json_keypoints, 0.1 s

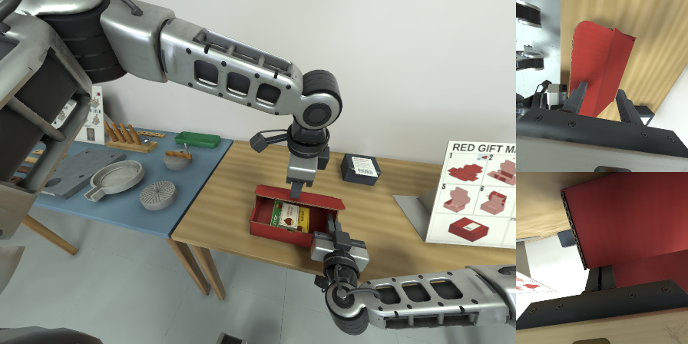R 442 -114 854, 99 -1 -14, 1 100 0, 2. L 432 1 980, 25 0 -97, 97 -1 25, 54. Base. Camera 122 20 1261, 74 18 -64, 24 -97 0
{"right": {"points": [323.0, -113.2, 871.1, 441.7, -125.2, 853.9, 441.9, -102.9, 854.0]}, "left": {"points": [402.0, 0.7, 1096.8, 467.3, 0.9, 989.5, 395.8, 1.3, 971.4]}, "base": [0.0, 0.0, 0.000]}

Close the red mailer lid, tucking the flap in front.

{"right": {"points": [323.9, -112.8, 873.4, 442.5, -123.7, 855.2, 442.7, -103.7, 855.3]}, "left": {"points": [394.2, 1.2, 1070.9, 459.3, 1.1, 963.5, 387.3, 1.2, 945.5]}}
